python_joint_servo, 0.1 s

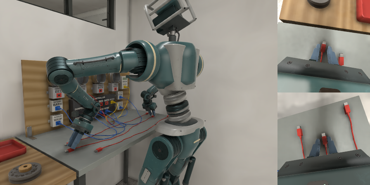R joints 79 43 -120 102 -127 86 -27, 419 -328 827, 10 -56 -82, -98 -18 0, 25. L joints 71 70 -119 120 -137 88 -18, 278 427 828, -4 57 -82, 100 8 0, 25. Torso joints 453. Base. Camera -494 762 1188, 70 -70 -13, -71 -71 2
right.servo_j([1.385, 0.750, -2.101, 1.773, -2.208, 1.492, -0.476])
right.gripper.move(0.025)
left.servo_j([1.239, 1.222, -2.073, 2.096, -2.389, 1.538, -0.321])
left.gripper.move(0.025)
torso.move(0.453)
base.move(0.000, 0.000, 0.000)

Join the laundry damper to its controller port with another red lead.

right.servo_j([1.363, 0.737, -2.105, 1.749, -2.220, 1.474, -0.471])
left.servo_j([1.217, 1.202, -2.077, 2.069, -2.399, 1.517, -0.308])
